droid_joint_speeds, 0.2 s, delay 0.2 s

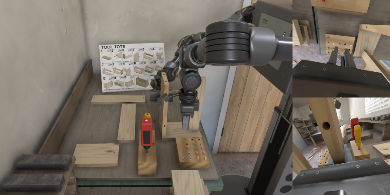R joints 54 31 -92 78 2 44 -125, 530 -21 175, 0 100 0, 100 0 -1, 18. L joints 100 14 -119 109 -63 1 -7, 463 123 178, 0 1 -100, -17 -99 -1, 22. Torso joints 836. Base. Camera 663 854 741, -5 -86 -51, -100 6 1

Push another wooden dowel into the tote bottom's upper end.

[0.01, 0.00, 0.00, 0.01, 0.00, -0.01, 0.01, 1.00, -0.29, -0.17, -0.14, 0.01, 0.08, -0.35, 0.08, 0.80, -0.005, 0.000, 0.000, 0.00]
